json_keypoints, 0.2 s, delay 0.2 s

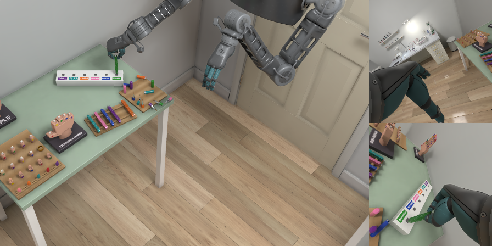R 384 -524 909, -20 -21 -96, 62 -78 4, 0, tips 15 35 124, 16 57 125, 7 44 63, -10 42 56. L 460 -3 1138, 0 0 -100, -100 0 0, 96, tips 15 12 123, 21 -106 124, 4 -106 125, -13 -107 122. Base. Camera 1614 468 2301, -58 -29 -76, -51 85 7
{"right": {"points": [407.3, -499.5, 1023.7, 377.5, -516.3, 908.3, 390.2, -532.2, 909.1], "thumb": [15.2, 35.0, 124.1], "index": [16.0, 56.8, 125.2], "middle": [6.6, 44.1, 63.5], "ring": [-10.0, 42.4, 56.2]}, "left": {"points": [459.6, -2.7, 1257.9, 401.6, -2.7, 1137.9, 517.6, -2.7, 1137.9], "thumb": [15.0, 12.0, 123.1], "index": [21.1, -105.6, 124.2], "middle": [4.0, -106.2, 125.3], "ring": [-12.6, -106.9, 121.5]}, "base": [0.0, 0.0, 0.000]}

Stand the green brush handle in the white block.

{"right": {"points": [406.8, -500.1, 1021.3, 379.2, -516.2, 905.2, 391.8, -531.7, 906.1], "thumb": [16.1, 47.9, 119.5], "index": [17.8, 44.6, 120.6], "middle": [6.5, 44.1, 63.3], "ring": [-9.9, 41.7, 56.6]}, "left": {"points": [459.6, -2.8, 1257.9, 401.5, -2.7, 1138.0, 517.5, -2.8, 1137.9]}, "base": [0.0, -0.1, 0.000]}
